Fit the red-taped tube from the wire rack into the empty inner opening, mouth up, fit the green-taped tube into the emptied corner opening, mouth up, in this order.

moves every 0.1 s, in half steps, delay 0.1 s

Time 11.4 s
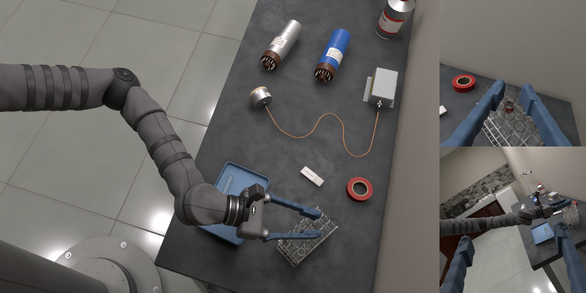C564 R447654225537507593586534463124e375715184 L547705305596526491491500400025e436682378

hold
hold
hold
hold
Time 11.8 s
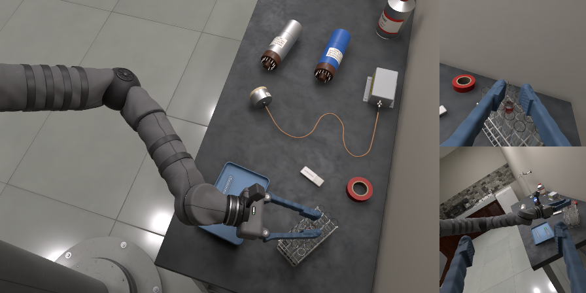C564 R447654224537507593586534463124e375715184 L547705305596526491491500400022e436682378

L494484501
L486470502500498500503e503488512
L477462506494494507500
L470468512489490514500
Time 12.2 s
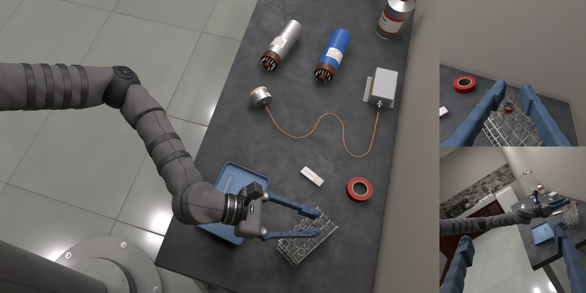C564 R447654225537507593586534463124e375715184 L546702305596526492492499400022e436682379

L465484519481484526500
L460502523472478535500
L457514526468472541500
L455520527466470542500
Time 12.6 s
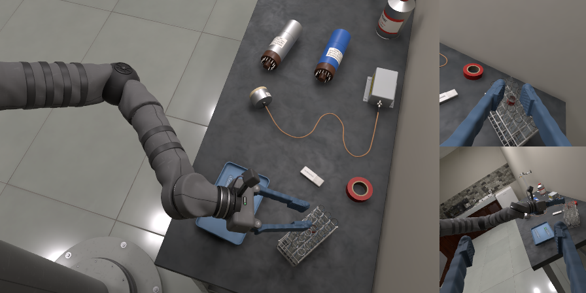C564 R447654224537507593586534463124e375715184 L541699308593537496500489401025e435681380

L455522527467470544500
L455524527465470545500
L455522527465470545500
L455526527465470545500
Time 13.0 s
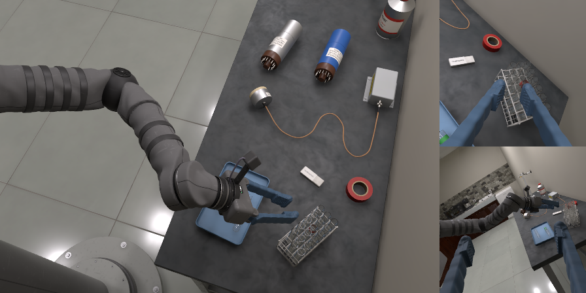C564 R447654224537507593586534463124e375715184 L532703313579562502525470408025e435684378

L455528527467470544500
L455532527467470544500
L454534525465472545500
L454536525465472545500
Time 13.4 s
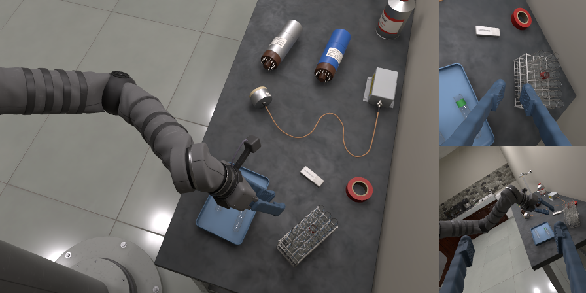C564 R447654224537507593586534463124e375715184 L524708317560580499549462421025e434685377

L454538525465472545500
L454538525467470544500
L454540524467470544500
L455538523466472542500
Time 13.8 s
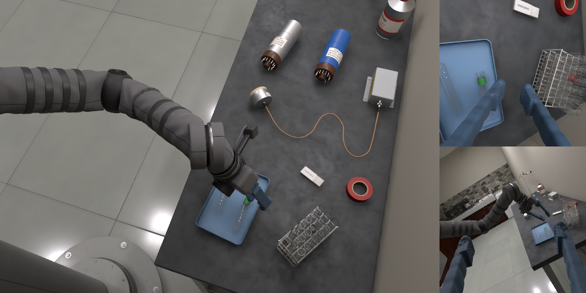C564 R447654224537507593586534463124e375715184 L517714321542591491568463437025e433686379

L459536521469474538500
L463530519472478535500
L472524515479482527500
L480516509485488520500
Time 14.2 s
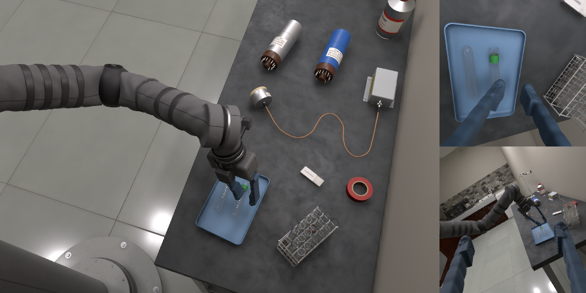C564 R447654224537507593586534463124e375715184 L509720325520595478586471457025e430686383

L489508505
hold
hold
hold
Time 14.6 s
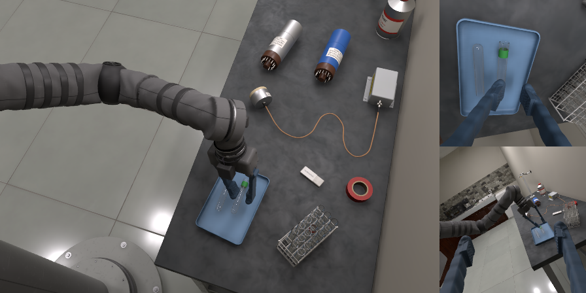C564 R447654225537507593586534463124e375715184 L507722326515595474589475462025e429685384

L502506510501498506500
L503510521501498513497
L504518538503498525500
L505522548502498534500
L504524551502496534500
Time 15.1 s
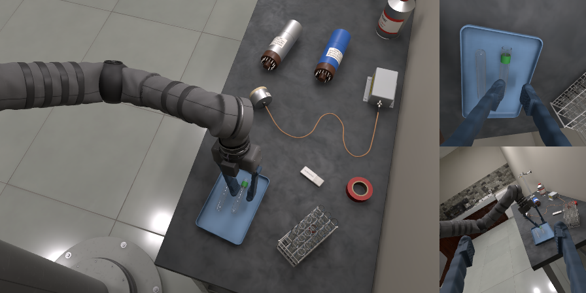C564 R447654225537507593586534463124e375715184 L508723329509596474591482462025e431683384

L503524545503496530500
L501526530502498519500
L502530514
L500530504
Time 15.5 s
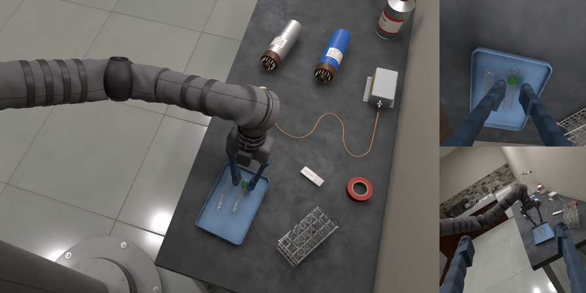C564 R447654225537507593586534463124e375715184 L508728337492597475593499464022e437678382

L501528502
L501520502
L500510500
hold
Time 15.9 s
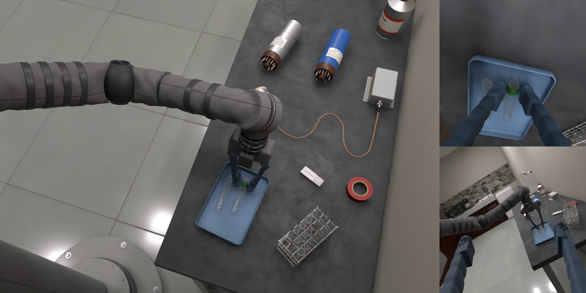C564 R447654225537507593586534463124e375715184 L509732338490597476593500464022e436680380

L500500500500500500488
hold
L500500500
hold
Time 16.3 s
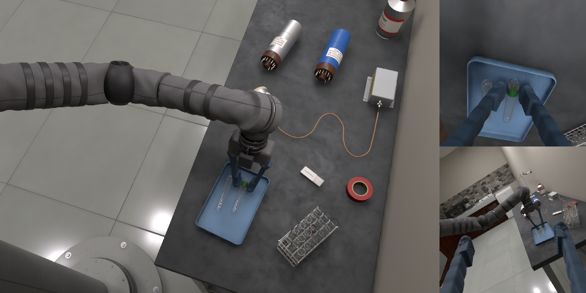C564 R447654224537507593586534463124e375715184 L509733338491597476593500464022e436680380

hold
hold
L500484500500500500494
L500468500502500499504
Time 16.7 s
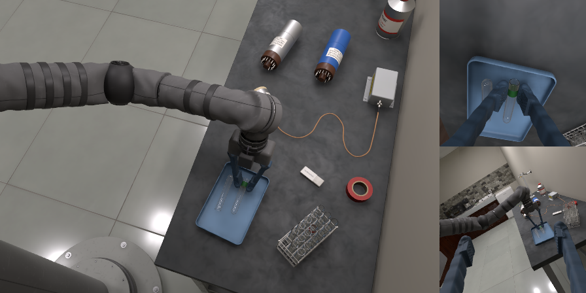C564 R447654225537507593586534463124e375715184 L509733338490597476593500464015e436680380

L503452497504502494500
L505450491508508490500e505488506
L508454479514516478500e500498500
L512462468521524468500
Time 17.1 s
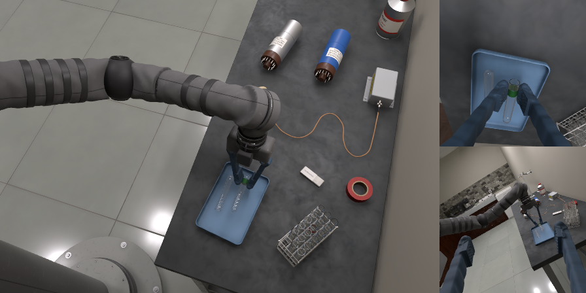C564 R447654225537507593586534463124e375715184 L509725337494598479592497461015e437678382

L514466463525530460500
L517468461528532456500
L517466459527532454500
L517468459527532454500
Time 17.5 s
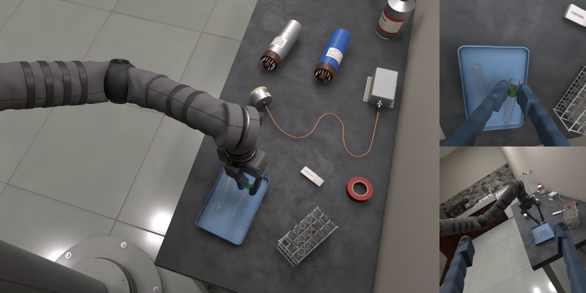C564 R447654225537507593586534463124e375715184 L512719331515599493582484445015e436679381

L516466458527532454500
L517466459527532454500
L517464457529532454500
L517466457529534454500
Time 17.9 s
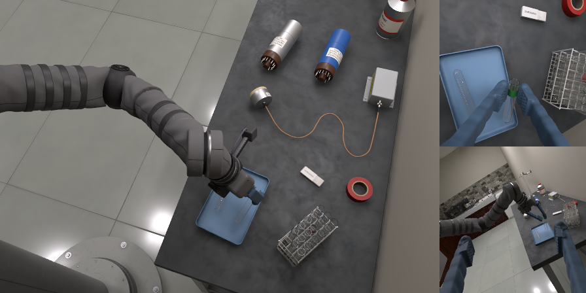C564 R447654224537507593586534463124e375715184 L514713324541591503564474427015e435682379

L517464455529534454500
L516464458527534454500
L515464456527532454500
L515464456527532454500
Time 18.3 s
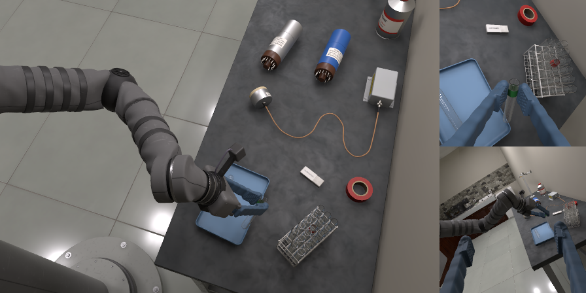C564 R447654224537507593586534463124e375715184 L517707316565576508540474412015e434685379

L515462456529532454500
L515462456529534454500
L514462454529534454500
L514464454527534454500
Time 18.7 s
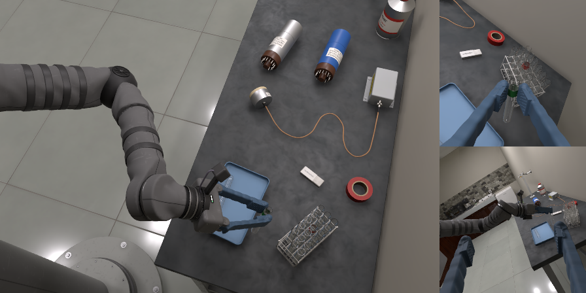C564 R447654224537507593586534463124e375715184 L520701309584554505517483403015e433684380

L511466457525530458500
L510470465520526462500
L507476472515522471500
L506484480512516479500
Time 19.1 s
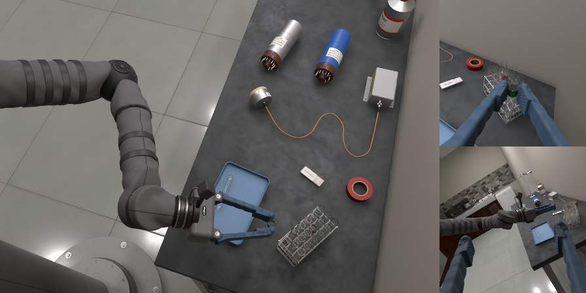C564 R447654224537507593586534463124e375715184 L522695302595532496497495400015e434682383

hold
hold
hold
L499500498
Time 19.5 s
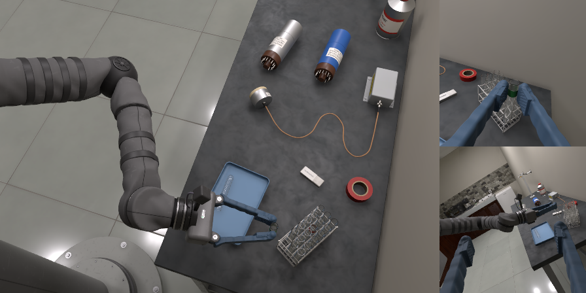C564 R447654224537507593586534463124e375715184 L522694300596526492492500400015e434680384

hold
hold
L513500500
L528500498
L540500497
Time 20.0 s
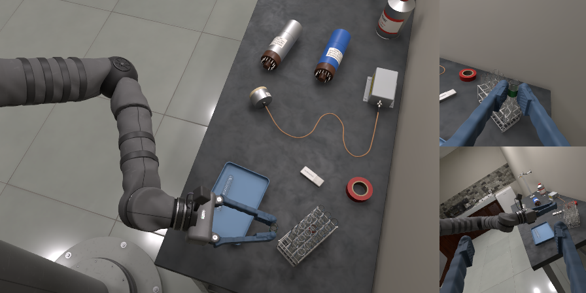C564 R447654225537507593586534463124e375715184 L523694299596526492492500400015e434680384

L543502498
L537508498
L525516497
L513524499
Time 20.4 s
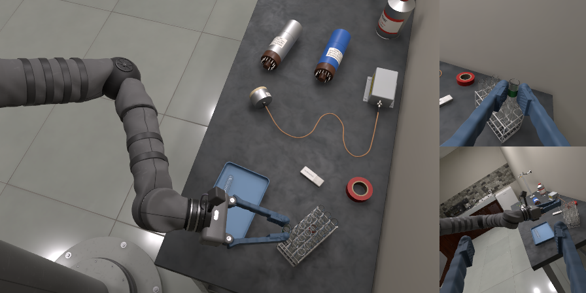C564 R447654225537507593586534463124e375715184 L530694299596526492492500400015e436678382

L506526499
L502530499
L500534500
L500536500
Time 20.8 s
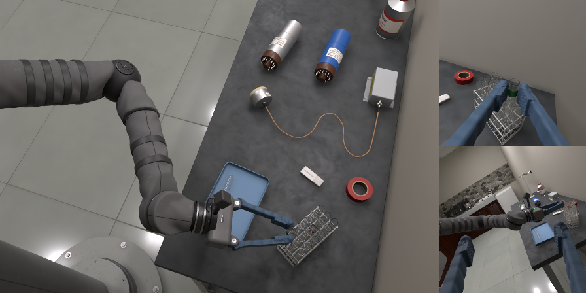C564 R447654225537507593586534463124e375715184 L531698299596526492492500400015e436679381

L500540500
L500542500
L500544500
L498542501
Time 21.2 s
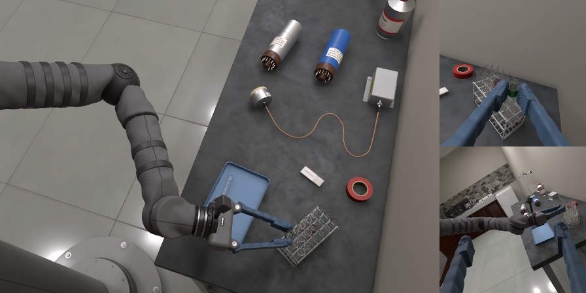C564 R447654224537507593586534463124e375715184 L532705299596526492492500400015e435682380

L500538500
L500530500
L500520500500500500510
L500512500500500500507
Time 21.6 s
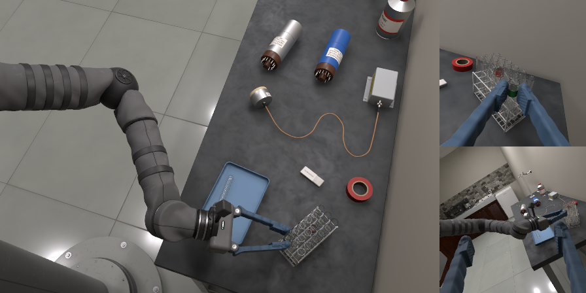C564 R447654225537507593586534463124e375715184 L531712299596526492492500400015e434684379

hold
hold
hold
hold
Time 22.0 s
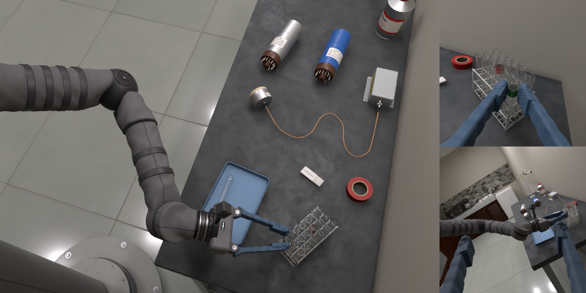C564 R447654224537507593586534463124e375715184 L531713299596526492492500400016e433685379

hold
hold
L487494501
L475490503500500500506
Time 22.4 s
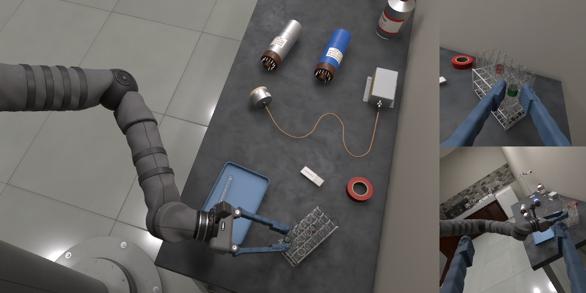C564 R447654224537507593586534463124e375715184 L531713299596526492492500400022e433685379

L461482502502500504500
L458474504502500510524
L455458503501500522500e503480521
L452444505501500530528e513470518
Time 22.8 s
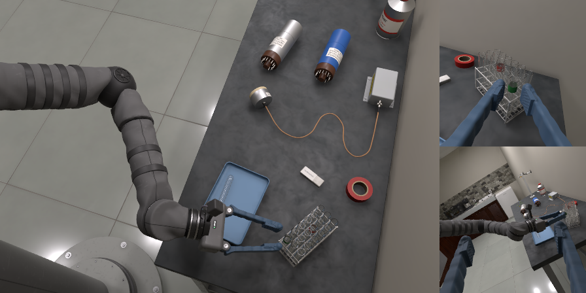C564 R447654224537507593586534463124e375715184 L526710299596528492492500400035e432685381

L449436504503500536500e518466511
L449436504503500536509e521468503
L457448502503500531500
L468462502502500523500
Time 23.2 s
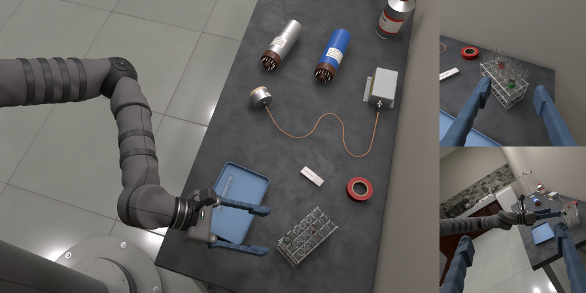C564 R447654224537507593586534463124e375715184 L519702300590543492492500400068e434680384

L482478499502500514500
hold
hold
hold
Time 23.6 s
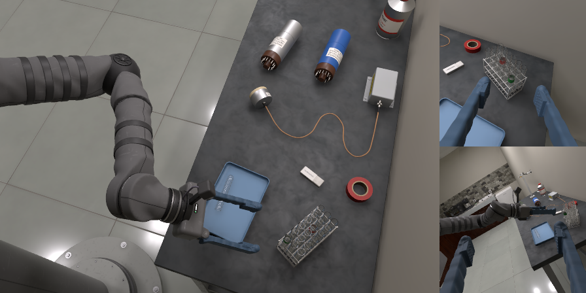C564 R447654225537507593586534463124e375715184 L514696300584554493491500400070e436677384

hold
hold
hold
hold
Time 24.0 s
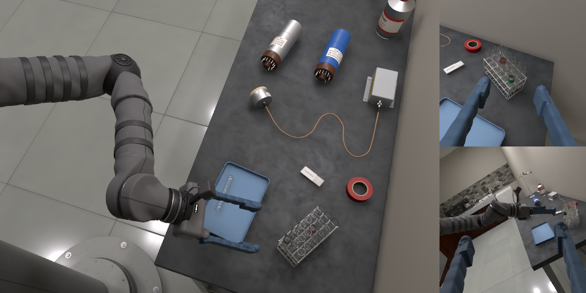C564 R447654225537507593586534463124e375715184 L514695300584554493492500400070e436677383

hold
hold
hold
hold
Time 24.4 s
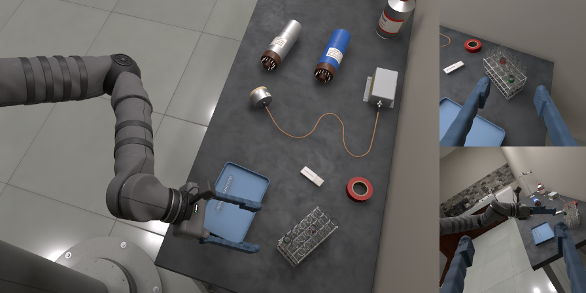C564 R447654225537507593586534463124e375715184 L514695300584554493492500400070e436677383

done
